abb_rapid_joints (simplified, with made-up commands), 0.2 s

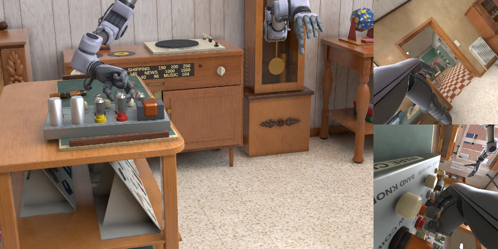R joints 7 32 83 97 -61 -153, 550 -324 97, 88 22 -42, -26 96 -3, 30, tips 13 24 124, 22 69 125, 5 69 125, -12 43 55, -28 41 50. L joints -17 3 135 0 -44 0, 456 281 250, 59 4 -80, -80 5 -59, 96, tips 15 12 123, 26 -105 124, 5 -106 125, -16 -106 122, -40 -102 103. Torso joints 609. Base. Camera 2304 -29 573, -95 -4 -31, -4 100 -2
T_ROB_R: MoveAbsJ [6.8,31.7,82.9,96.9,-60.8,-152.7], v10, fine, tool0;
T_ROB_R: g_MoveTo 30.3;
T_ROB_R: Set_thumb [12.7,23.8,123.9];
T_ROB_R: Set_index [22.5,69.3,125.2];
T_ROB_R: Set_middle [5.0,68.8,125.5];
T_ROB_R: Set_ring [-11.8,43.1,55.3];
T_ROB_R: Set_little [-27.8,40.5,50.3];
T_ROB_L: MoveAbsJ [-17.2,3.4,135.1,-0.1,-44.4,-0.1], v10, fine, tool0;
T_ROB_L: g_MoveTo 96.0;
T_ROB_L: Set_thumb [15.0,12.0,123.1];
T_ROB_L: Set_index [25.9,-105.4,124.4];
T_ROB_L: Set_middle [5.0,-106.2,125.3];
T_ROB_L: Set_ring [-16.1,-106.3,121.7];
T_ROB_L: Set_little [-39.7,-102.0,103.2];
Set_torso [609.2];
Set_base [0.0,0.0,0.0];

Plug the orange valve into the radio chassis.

T_ROB_R: MoveAbsJ [6.8,31.7,84.1,95.1,-60.8,-150.9], v40, fine, tool0;
T_ROB_R: g_MoveTo 15.7;
T_ROB_R: Set_thumb [19.9,63.7,107.2];
T_ROB_R: Set_index [20.6,48.5,118.4];
T_ROB_R: Set_middle [5.0,47.2,115.9];
T_ROB_R: Set_ring [-11.6,42.6,55.6];
T_ROB_R: Set_little [-27.6,40.6,50.3];
T_ROB_L: MoveAbsJ [-17.2,3.5,135.2,-0.1,-44.6,-0.1], v10, fine, tool0;
T_ROB_L: Set_thumb [15.0,11.9,123.1];
Set_base [-0.1,-0.1,0.0];
